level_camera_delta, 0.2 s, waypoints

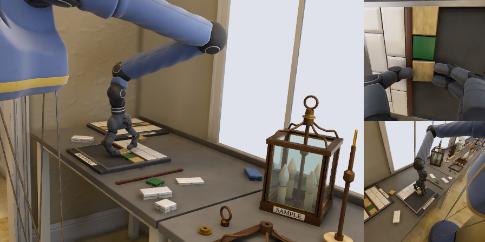R -227 523 1638, 11 99 8, -78 14 -61, 42, tips 0 -35 159, 15 29 160, -15 29 160. Base. Camera 553, 1 22 98, 100 -6 0

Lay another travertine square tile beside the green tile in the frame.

R500503500500500500486t500507497i500495498m500495498 B500500500
